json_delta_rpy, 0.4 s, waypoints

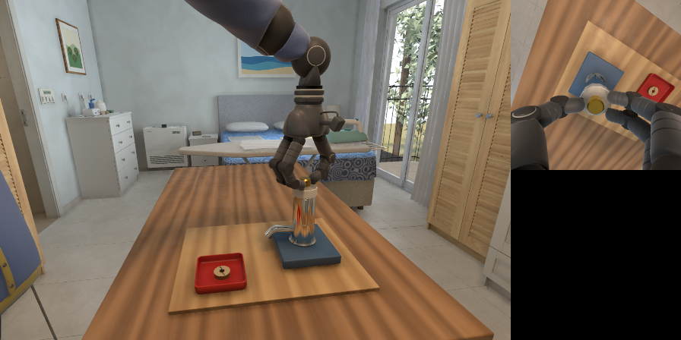R 837 89 996, -1 0 -100, -86 -51 1, 32, tips 0 -28 159, 15 26 160, -15 26 160. Base. Camera 699 -468 1197, 5 96 -28, 100 -5 -1

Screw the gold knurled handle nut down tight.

{"arm": {"position": {"x": 0.9, "y": -1.0, "z": 0.4}, "rotation": {"roll": 0.3, "pitch": -0.3, "yaw": 43.1}, "thumb": {"thumb_x": 0.0, "thumb_y": 0.1, "thumb_z": 0.0}, "index": {"index_x": 0.0, "index_y": -0.1, "index_z": 0.1}, "middle": {"middle_x": 0.0, "middle_y": -0.3, "middle_z": 0.3}}}
